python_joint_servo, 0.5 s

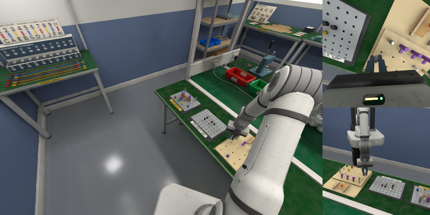R joints 12 45 107 -1 29 -1, 563 -110 816, -1 0 -100, -19 -98 0, 11. Torso joints 518. Base. Camera 0 175 1551, 66 22 -72, 31 -95 0
arm.servo_j([0.214, 0.778, 1.866, -0.011, 0.509, -0.016])
arm.gripper.move(0.011)
torso.move(0.518)
base.move(0.000, 0.000, 0.000)

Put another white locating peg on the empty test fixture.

arm.servo_j([0.090, 0.919, 1.538, -0.001, 0.694, 0.099])
arm.gripper.move(0.000)
